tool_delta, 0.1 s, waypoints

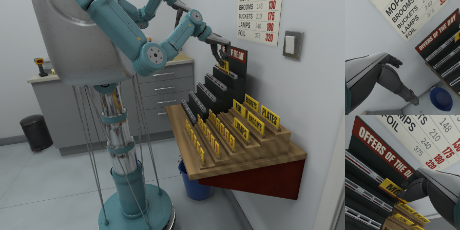R 201 217 965, 14 99 1, 99 -14 9, 0, tips 15 41 124, 16 56 125, 6 44 66. L 67 82 1262, 0 100 0, -99 0 -16, 96, tips 15 12 123, 21 -106 124, 4 -106 125. Base. Camera 479, -4 42 91, 100 9 0

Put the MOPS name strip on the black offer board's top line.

R530506494503500500500t501505499i501495499m500500500 L500500499500500500500 B500501500
